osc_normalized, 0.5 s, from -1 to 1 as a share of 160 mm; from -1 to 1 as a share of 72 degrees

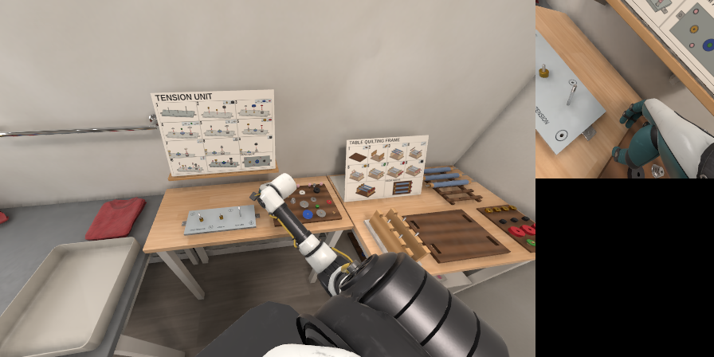R 485 -367 861, 0 0 -100, 98 -22 0, 42, tips 15 18 124, 24 76 125, 7 75 125, -10 40 66, -21 39 59. Base. Head -37 41. Camera 70 -55 1483, 59 -45 -67, -60 -80 1

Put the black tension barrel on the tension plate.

[-0.284, -0.378, -0.047, 0.002, -0.002, -0.059, 0.12, 0.000, 0.000, 0.000, 0.000, 0.000, 0.000, 0.000, 0.000, 0.000, 0.000, 0.000, 0.000, 0.000, 0.000, 0.000, 0.000, 0.000, 0.000, 0.000, 0.000]
